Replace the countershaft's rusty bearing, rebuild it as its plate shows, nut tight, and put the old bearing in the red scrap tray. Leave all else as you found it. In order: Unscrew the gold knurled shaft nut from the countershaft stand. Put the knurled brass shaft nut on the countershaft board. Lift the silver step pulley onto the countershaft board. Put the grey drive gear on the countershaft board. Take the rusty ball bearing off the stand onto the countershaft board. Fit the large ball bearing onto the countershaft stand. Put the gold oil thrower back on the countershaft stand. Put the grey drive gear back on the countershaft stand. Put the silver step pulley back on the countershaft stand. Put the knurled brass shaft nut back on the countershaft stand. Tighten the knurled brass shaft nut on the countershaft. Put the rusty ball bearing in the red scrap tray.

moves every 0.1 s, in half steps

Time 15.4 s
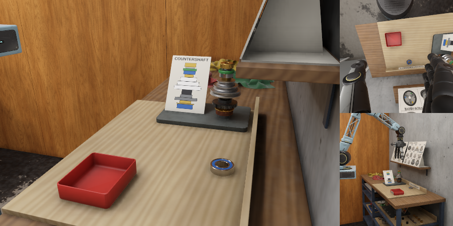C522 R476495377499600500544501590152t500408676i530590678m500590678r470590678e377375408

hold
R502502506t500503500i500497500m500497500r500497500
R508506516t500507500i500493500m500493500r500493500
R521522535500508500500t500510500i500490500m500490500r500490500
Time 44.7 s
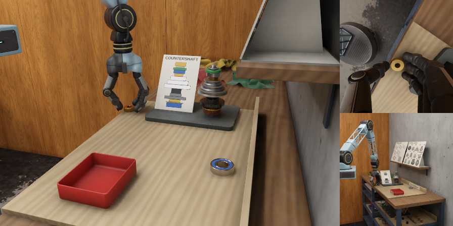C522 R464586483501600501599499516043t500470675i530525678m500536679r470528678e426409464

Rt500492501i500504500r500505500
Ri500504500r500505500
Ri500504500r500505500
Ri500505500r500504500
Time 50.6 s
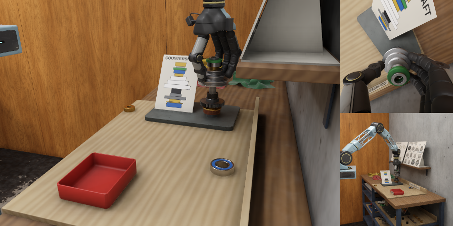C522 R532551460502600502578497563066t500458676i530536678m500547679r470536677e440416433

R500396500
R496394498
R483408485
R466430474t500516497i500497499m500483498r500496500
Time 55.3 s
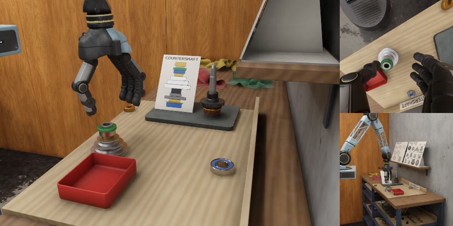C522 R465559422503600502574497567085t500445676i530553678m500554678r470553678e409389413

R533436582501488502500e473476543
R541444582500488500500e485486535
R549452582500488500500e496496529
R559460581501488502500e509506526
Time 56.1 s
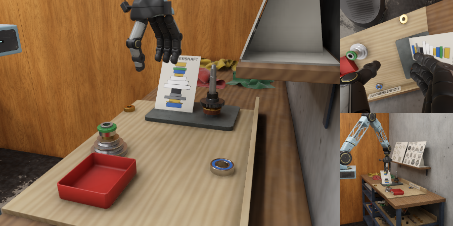C522 R489543454502600502562497579085t500445676i530553678m500554678r470553678e412390427

R597504542502486499500
R601516532502486499500
R602528520502486499500
R598544510500486497500
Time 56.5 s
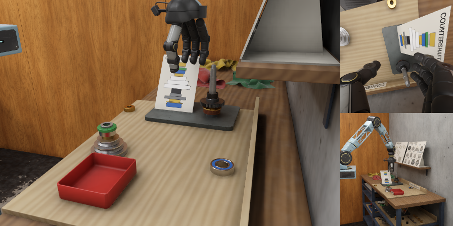C522 R511546461501600503553497585085t500445676i530553678m500554678r470553678e427402429

R592556499500488497500
R579570492500490497500
R564582489500490497500
R542586491500492497500
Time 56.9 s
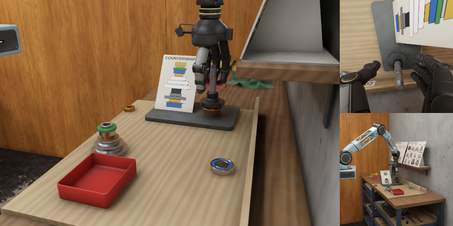C522 R530563461500600503545497589085t500445676i530553678m500554678r470553678e443420428

R522582495
R507560496
R500536497
R499518498
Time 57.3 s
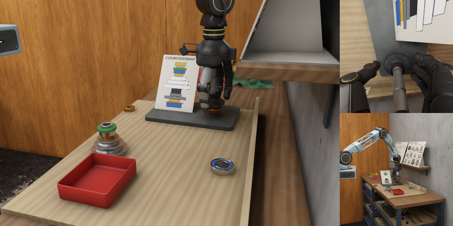C522 R532574460501600503544497590085t500445676i530553678m500554678r470553678e449429429

R497510500
hold
hold
Rt500502500i500498500m500499500r500498500
R500502500500498500500t500505500i500495500m500495500r500495500
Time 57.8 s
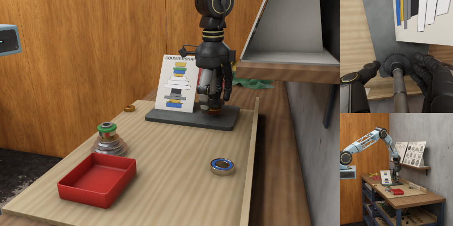C522 R532575460501600503544497590084t500446676i530552678m500553678r470552678e449429429

Rt500509500i500491500m500492500r500491500
R500500500t500511500i500489500m500489500r500489500
Rt500512500i500489500m500489500r500489500
Rt500507500i500489500m500501500r500489500
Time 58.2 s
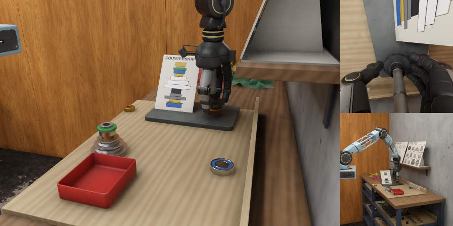C522 R532575460501600503543497590070t500454676i530542678m500547679r470542678e449429429

Rt500503500i500500499m500498499r500501500
Rt500509498i500500499m500493498r500500499
Rt500516497i500497499m500488499r500496499
Rt500517496i500495499m500488499r500493499
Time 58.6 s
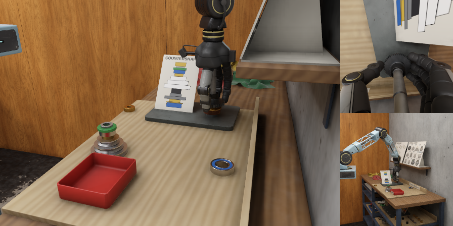C522 R532575460501600503543497590069t500456676i530537677m500548678r470539678e449429429

Rt500518496i500493499m500485498r500492499
Rt500518496r500492499
Rt500518497
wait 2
R500484500
R500466500
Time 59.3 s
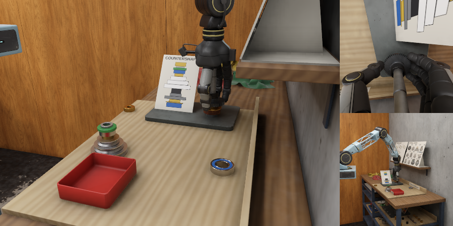C522 R532573460501600503543497590069t500456676i530536677m500548678r470538678e449429429

R500446500
R500428500
R500410500
R500396500
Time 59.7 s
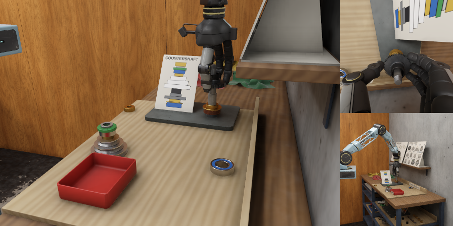C522 R532557460502600503543497590069t500456676i530536677m500548678r470538678e443421428

R499388498
R497388500
R487390503500492500500
R474398509500484500500
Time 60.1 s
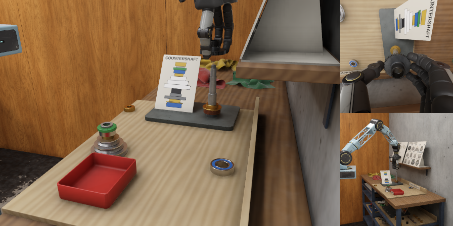C522 R530534461502600503540496592069t500456676i530536677m500548678r470538678e434409426

R446424516500480500500
R422458525500476503500
R408494533500474503500
R404522537500472500500
